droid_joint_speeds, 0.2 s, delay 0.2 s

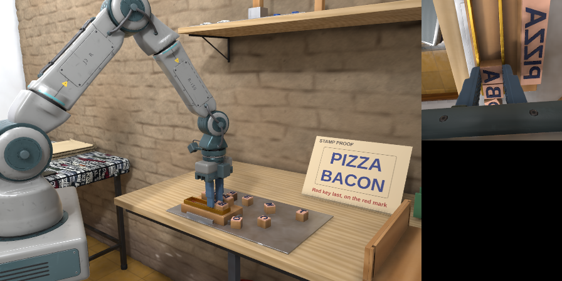R joints -16 37 -9 111 8 33 66, 529 73 60, 0 -2 -100, 90 44 -1, 27. Torso joints 549. Base. Camera 143 -803 433, 39 90 -20, 92 -40 -2

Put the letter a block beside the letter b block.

[0.01, 0.00, 0.01, 0.00, 0.01, 0.01, -0.01, 0.62, 0.000, 0.000, 0.000, 0.00]
